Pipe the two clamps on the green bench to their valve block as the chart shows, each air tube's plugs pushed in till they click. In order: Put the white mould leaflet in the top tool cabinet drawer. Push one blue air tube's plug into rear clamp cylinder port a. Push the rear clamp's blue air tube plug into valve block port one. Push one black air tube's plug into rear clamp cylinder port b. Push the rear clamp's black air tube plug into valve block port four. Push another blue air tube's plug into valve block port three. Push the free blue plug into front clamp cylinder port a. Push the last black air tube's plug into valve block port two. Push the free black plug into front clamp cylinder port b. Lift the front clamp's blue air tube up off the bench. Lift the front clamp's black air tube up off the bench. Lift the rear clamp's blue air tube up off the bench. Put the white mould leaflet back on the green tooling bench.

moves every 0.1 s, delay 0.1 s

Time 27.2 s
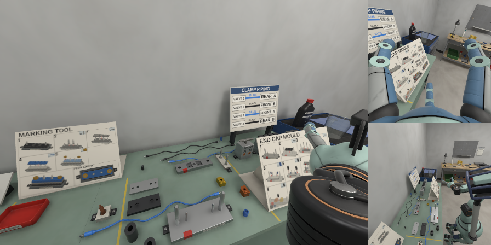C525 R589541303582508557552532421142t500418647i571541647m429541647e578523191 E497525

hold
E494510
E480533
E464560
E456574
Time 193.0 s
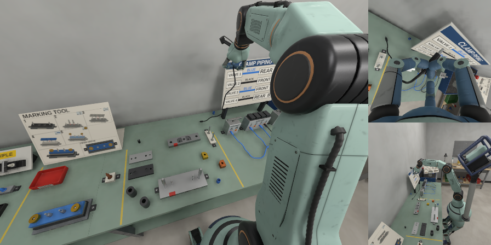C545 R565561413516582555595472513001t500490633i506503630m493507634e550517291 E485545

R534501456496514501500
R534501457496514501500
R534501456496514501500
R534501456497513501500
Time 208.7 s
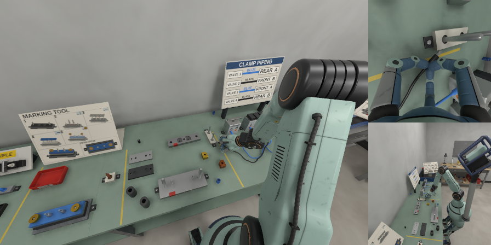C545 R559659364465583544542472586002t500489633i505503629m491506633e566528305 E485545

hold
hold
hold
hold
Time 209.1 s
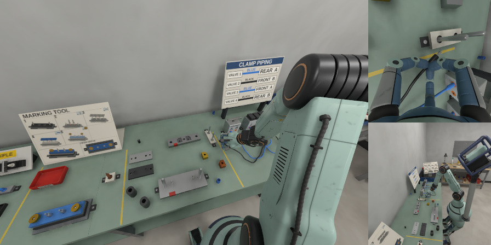C545 R560657364465583544542472586002t500489633i505503629m491506633e565526303 E485545

R512485494500505500500
R526471489501510501500
R536471489501512501500
R539480495501513501500t500507496i496498498m509494493
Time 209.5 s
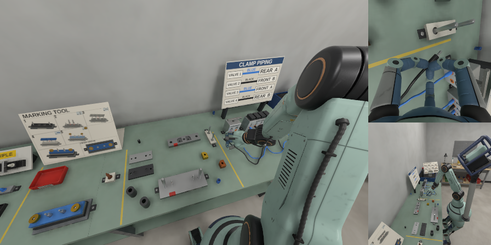C545 R569648361469582549552471581002t500489633i505503629m491506633e566520295 E485545

R542490503501513501500t500508495i495497497m511493492
R544498508502512501500t500507495i496498498m510494493
R541508510502512500500m509494493
R532517512502511500500t500507495m509493493
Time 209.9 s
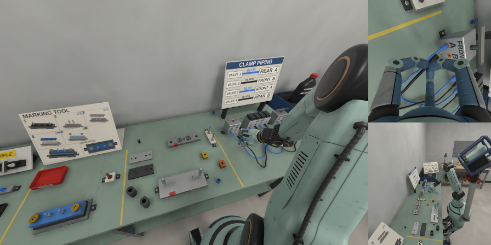C545 R587647364478580556566471569002t500489633i505503629m491506633e572522294 E485545

R521528514502510500500t500508495i495497497m510493492
R512533515501508500500t500509494i494496496m511492491
R505522511501505500500m512492490
R501508505i493496496
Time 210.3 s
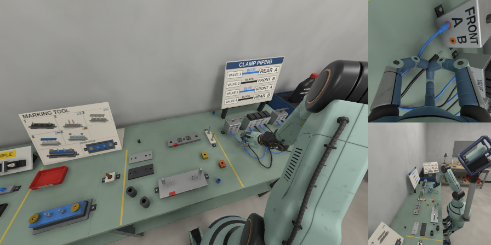C545 R594658369484579559574470561002t500490633i504503629m491506634e579530303 E485545

R499500501t500508494i495497497m511493491
Rt500507495i496498498m509493493
hold
hold
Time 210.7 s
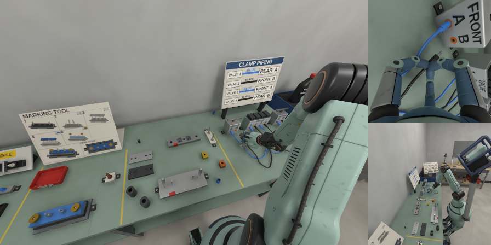C545 R594658370484579560574469560002t500490633i504503629m491506634e579530303 E485545

R497499509499501499500
R494497517497502499500
R492497521496502499500
R493497520497502499500
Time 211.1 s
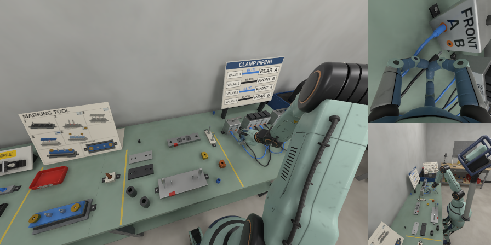C545 R592657375486581557575471560002t500490633i504503629m491506634e575530305 E485545

R495499515498502499500
R498500510
R499501507
R500501505
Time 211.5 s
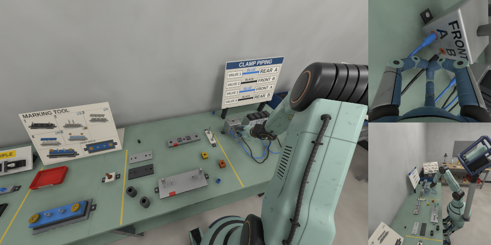C545 R590657380488582556576471559002t500490633i504503629m491506634e574531307 E485545

R500502504
R500502504
hold
Rt500508495i496497498m510493492
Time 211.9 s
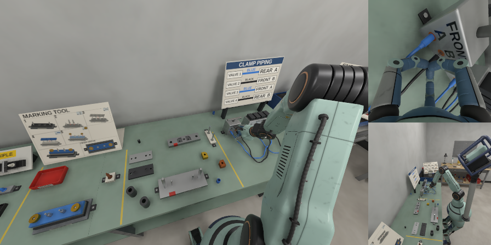C545 R590658382488582556576471559002t500490633i504503629m491506634e574532308 E485545

Rt500509494i495497497m511492491
Ri494496496m512492490
R500500502t500510493i493496495m513491489
R499500504503500501500t500511492i492495494m514491488
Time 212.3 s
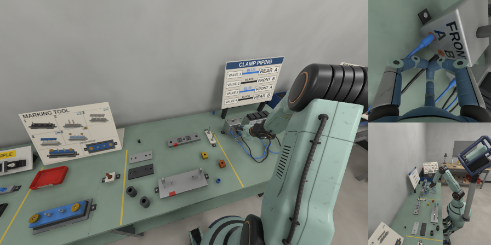C545 R590658382488582556576471559001t500490633i504502629m491506634e574532308 E485545

R498499506506500502500
R497499508508500502500
R497500508510500502500
R497499509509500502500
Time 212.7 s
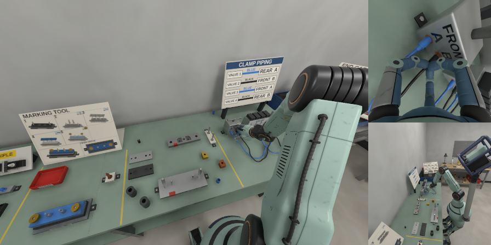C545 R590657384485575564576468556001t500489633i504502629m491506634e575533309 E485545

R497499511507500501500
R497500512505500500500
R497501512
hold
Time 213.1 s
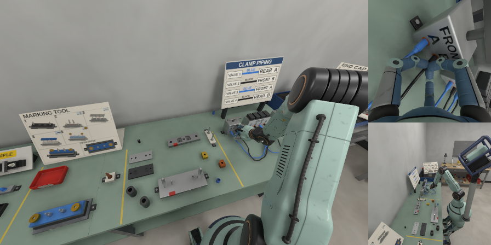C545 R589657385485571568577465554002t500489633i503502628m490505634e576535310 E485545

hold
R498500506
R499500503
R499500500
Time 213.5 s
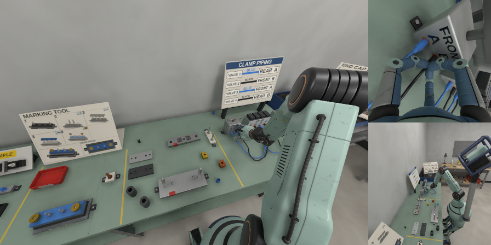C545 R589657385485571569577465554002t500489633i503502629m490505634e576535310 E485545

R500500499
R500500499
hold
Rt500509494i496497497m512493491
hold
R500500499500500500500
Ri495497497
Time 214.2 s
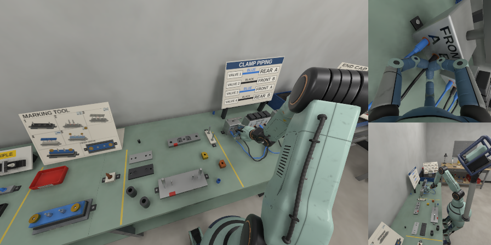C545 R589657384485571569577465554002t500490634i504503630m491506634e576534309 E485545

Rt500507495i496498498m510493492
Rt500501496i502501500m504497495
Rt500494499i509505503m496501498
Rt500492500i511506503m494503499
Rt500492500m493503499
Rt500493500
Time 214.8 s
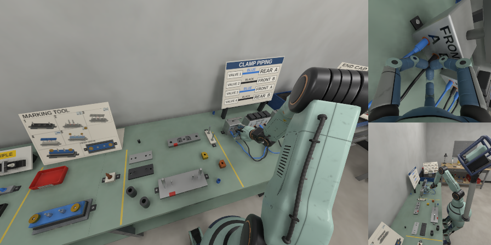C545 R590657384485571569577465553012t500486632i512507632m487508632e576534309 E485545

Rt500494500m498501500
Rt500494501i502501500
Rt500495502
hold
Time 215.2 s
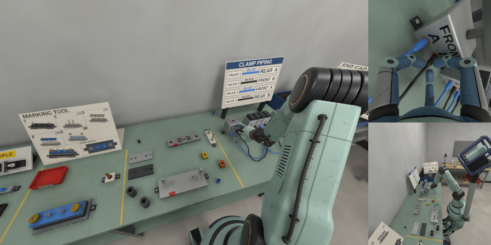C545 R590657384485571569577465553019t500482631i514508632m484509632e576534309 E485545

Ri503501501
Rt500496502
hold
Rt500496503i503502502
R500500497t500493502i506503501m498501500
R501497492t500493502i506504502
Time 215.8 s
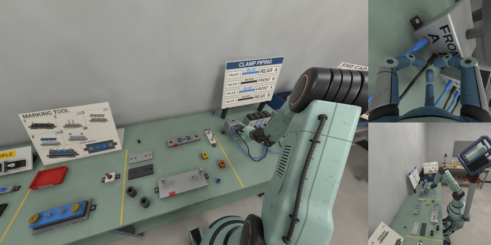C545 R590657384485571569577465553022t500481633i516509632m484509632e577534309 E485545

R502491486t500491501i507504501m496502500
R505481480499499500500t500493501i502501500
R507476477497499499500t500493501i501501499m497502500
R510480477492499498500t500499500m498501500
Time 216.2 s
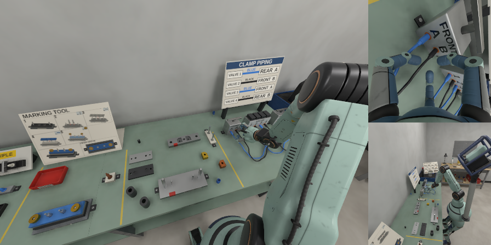C545 R592650376485572568576465554034t500472634i521512633m480511633e576528302 E485545

R511486480488499497500t500502499i501501499m497501500
R513490481486498496500m498501500
R514493482484498496500t500501499i502501500m497502500
R515494482483498496500
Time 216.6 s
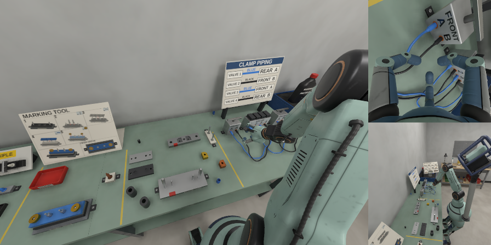C545 R596646368486583554574472561036t500473633i522513632m478512633e574523296 E485545

R516495482483499495500t500498500i502501500m497502500
R516497481483499495500i502501500m498501500
R516500480483499495500t500497500i503502500m498501500
R517503479483499495500i502501500
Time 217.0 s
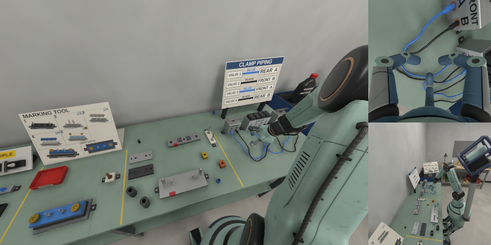C545 R603644359491594533571483569040t500472633i524514632m475514633e572521293 E485545

R516508477485499496500
R516514474487499497500
R516520471490499497500
R517526470492500497500
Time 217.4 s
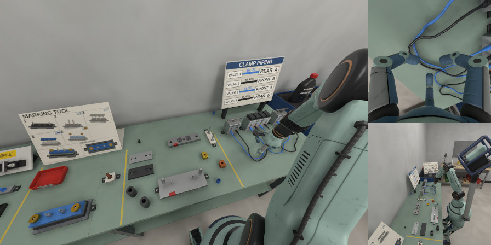C545 R611650346496599512568494573043t500470633i526515632m475515633e576523295 E485545

R513524475494500498500
R506514488
R501505496
hold
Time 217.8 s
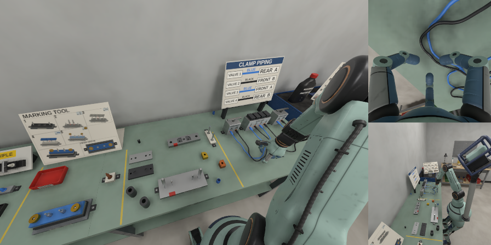C545 R614657339497600507568497573043t500470633i526515632m475515633e579525296 E485545

R500500500
hold
hold
R504508503500495500500t500503499i498499499m502499499
R508516505500490499500t500506499i495497498m505497498
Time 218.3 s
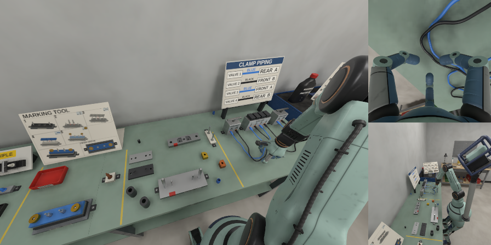C545 R614657339498600507568497573043t500470633i526515632m475515633e579525296 E485545

R507520504500492499500t500503499i498499499m502499499
R503519501500497500500t500500501i500500501m500500501
R500511500
R500504500t500498501
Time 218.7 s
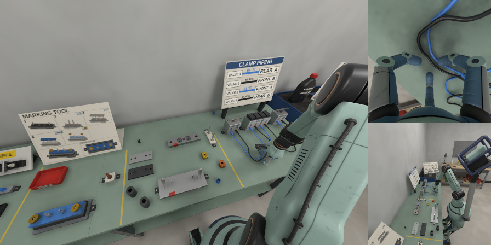C545 R616665341497600506561497580037t500474632i523513631m477513632e583530301 E485545

hold
hold
hold
R500502500
R500504500
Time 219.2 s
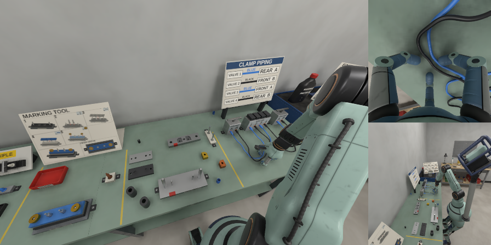C545 R616666341497600506561496579040t500472633i524514633m476514633e584531302 E485545

R500505500
R500504500
R500504500
R500500500
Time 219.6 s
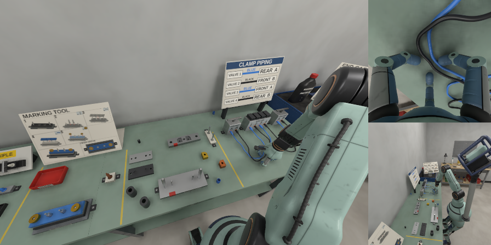C545 R616667341497600506561497579039t500472632i524514633m476514633e584532302 E485545

Rm499500500
hold
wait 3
Rt500505500i496497500m504498500
R500501500
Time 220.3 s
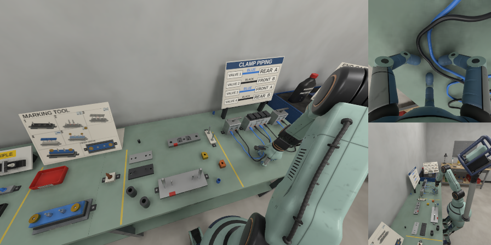C545 R616667341497600506561497579040t500472633i524514633m476514632e584532302 E485545

Rt500505500i496497500m504498500
R500502500t500503500i495498500m504498500
Rt500502500i495498500m504498500
Rt500502501i495498500
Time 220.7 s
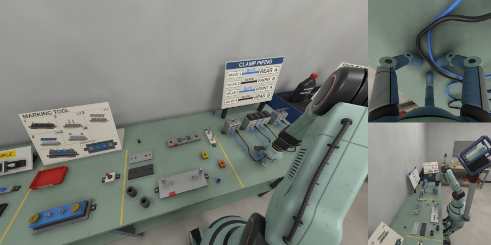C545 R616667341497600506561497579028t500478632i519511633m480511632e584532302 E485545

Rt500502501i496497500m504498501
R500500501t500503501i496497500m504498501
R501497501t500503501i496497500
R500492500t500504500i495497500m504497500
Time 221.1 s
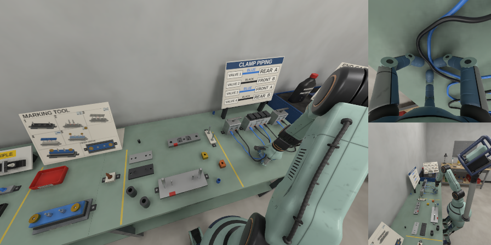C545 R616667341497600506561497579021t500480632i515509633m484509633e584532302 E485545

R500484500t500504500i495497500m505497500
R500480499t500505499i495497499
R500486500t500505500i494497499m505497500
R500495500t500505500i494497499m506497499
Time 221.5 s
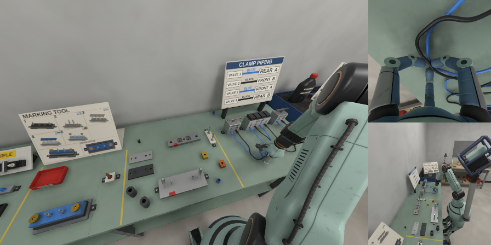C545 R617661341498600507561496579012t500485633i511506634m488507634e582528299 E485545

Rt500505500i496498499m506497499
Rt500502498i497498497m503498497
R499496502t500506496i491495493m508495494
R496479511503500501500t500509494i486492490m512493490
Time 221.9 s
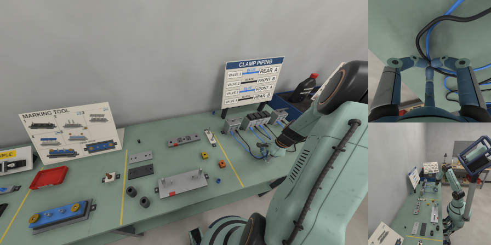C545 R616660341497600506561497579009t500487634i511506635m490506635e581528299 E485545

R493462520506500503500t500511493i484491488m515491488
R491454526507500503500
R491455530506500503500m514492489
R491457534505500503500
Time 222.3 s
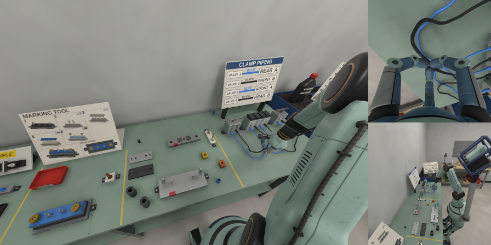C545 R614647348495599513561493579006t500488633i509504634m491505634e577523294 E485545

R491462536505500502500
R490466541505500502500
R488473544505500502500
R487480548506500503500
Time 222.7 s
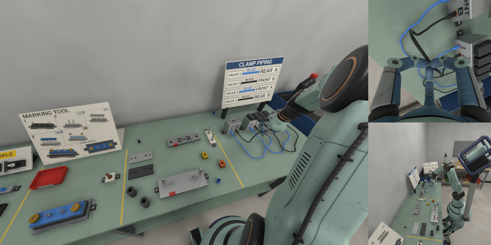C545 R609628367491597521561489578006t500488633i509504634m491505634e572521294 E485545

R487487550506500503500
R488494550506500502500
R487500549506500502500
R488505546506500502500
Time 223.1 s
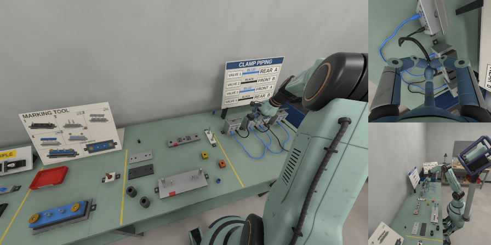C545 R604623388488595528562485577006t500488633i509504634m490505634e572528303 E485545

R490509541505500502500
R491512535505500502500
R492514531505500502500
R493513528504500501500
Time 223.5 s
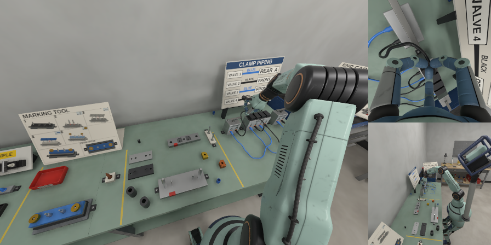C545 R599628406485593534562482576006t500488633i509504634m490504634e574537312 E485545

R494512524503500501500
R496507514
R499502505502500500500
hold
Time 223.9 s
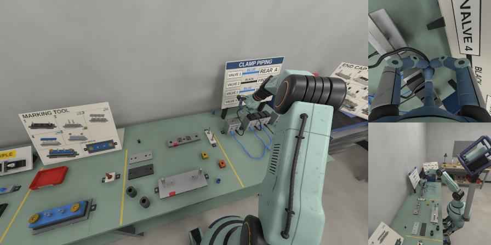C545 R597632414484592537563480575006t500488633i509504634m490503633e574541316 E485545

hold
hold
hold
hold
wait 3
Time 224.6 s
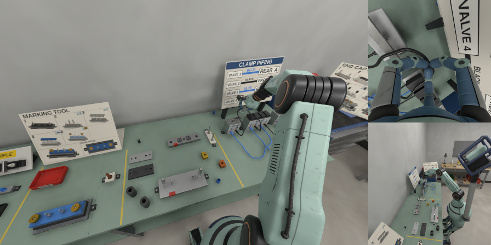C545 R597632414484591538563479575005t500488633i509504634m490503633e574541316 E485545

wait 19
R500499497
R505491481498500499500
R510483463496500498500
R512481451494500498500
R513486448494500498500
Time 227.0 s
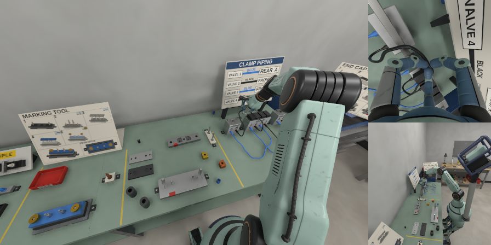C545 R600627403486593535562481576005t500488633i509504634m490503633e573532308 E485545

R514493448494500498500
R514498447493500498500
R514502447493500497500
R513503450494500497500
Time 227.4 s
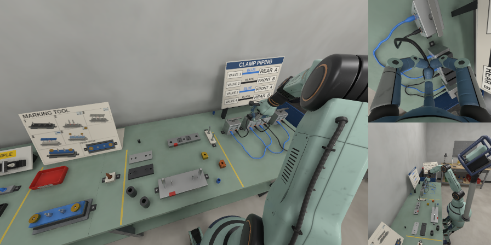C545 R605624383488595528562485577005t500488633i509504634m491503633e572525299 E485545

R508502468t500505495i490495492m509498493
R503501488t500498498i500501496m499503497
R500502499498499500500t500492499i507505498m493507499
R500501500t500491500i508506499m492508500
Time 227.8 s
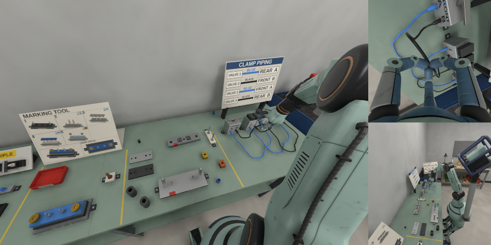C545 R608625369491597524562487578006t500488632i509505633m490503632e571520293 E485545

Rt500491502i508505500m492508501
Rt500497501i505503501m495503501
Ri501501501m499501501
Rt500501500m500499500
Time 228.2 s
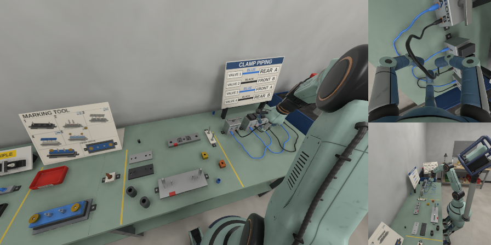C545 R608625369491597523561488578026t500479633i518511633m482511633e571521293 E485545

Ri499499500m501499500
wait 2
R501493492499501499500t500494500i505503500m495503500
R502487483497501499500
R504488473497501499500t500494500i506503500m494504500
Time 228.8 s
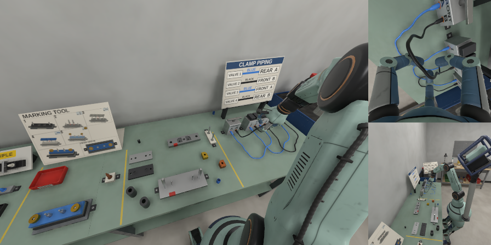C545 R609622366492597521562488578032t500476633i520512633m480512632e570519290 E485545

R507494466496501499500i503502500m497502500
R509500459496501499500t500499500
R511503454496502498500t500501500i499500500m501500500
R511504452496502498500t500501500i499500500
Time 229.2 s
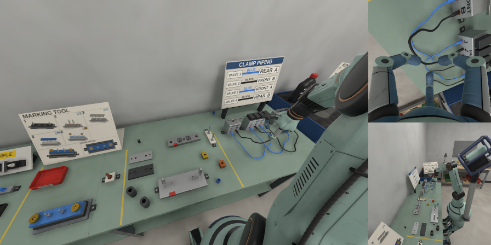C545 R613621349494598517563491577038t500473633i523514633m477514632e567514282 E485545

R510505454496502499500
R506503472
R502501490
hold
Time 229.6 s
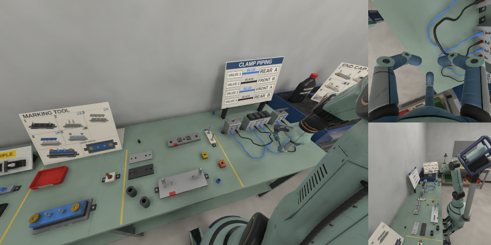C545 R615623336495599514564492576036t500474633i522513633m478513632e566512277 E485545

hold
hold
hold
hold
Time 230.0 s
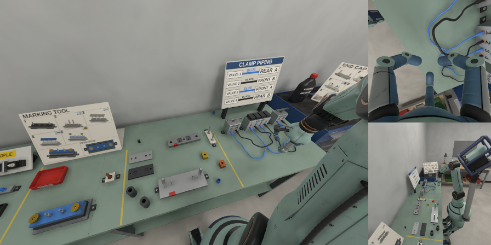C545 R615623336495599513564493576036t500474633i522513633m478513632e566512277 E485545

hold
hold
hold
R504515486499501500500
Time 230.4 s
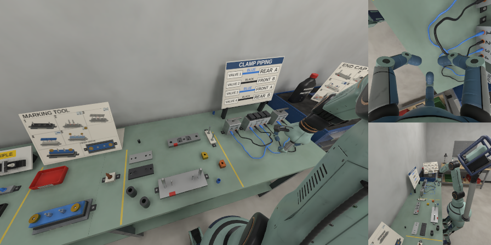C545 R615623336495599513564493576036t500474633i522513633m478513632e566512277 E485545

R507530473499502499500
R506539474499502499500
R504542483499502500500
R501546493499502500500
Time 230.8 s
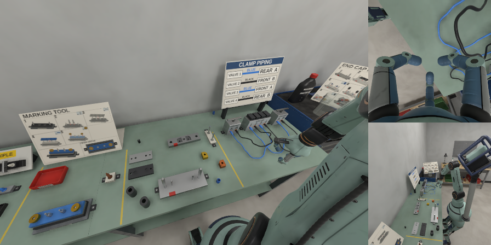C545 R617635327496599512566493575036t500474633i522513633m478513632e569513278 E485545

R499545502499503499500
R496539511
R494530520499501499500i500499500m500499500
R491517531t500502499i496497498m503497498
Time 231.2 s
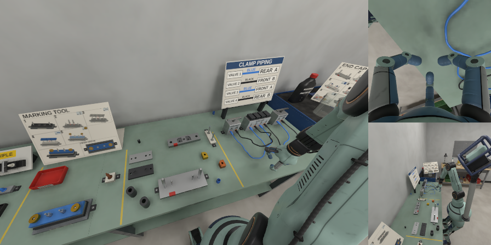C545 R616655330497599510568495573036t500474633i522513633m478513632e579522290 E485545

R490506535499500499500t500499500i500499500m500499500
R493502524t500503499i495497498m504497498
R497503509t500500501i501501501m499501501
hold
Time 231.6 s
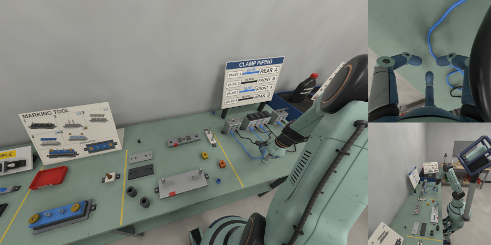C545 R613657340498600509568495573030t500476632i519511631m480511631e579525296 E485545

hold
hold
hold
R500508502500505501500t500502499i498499499m501499499
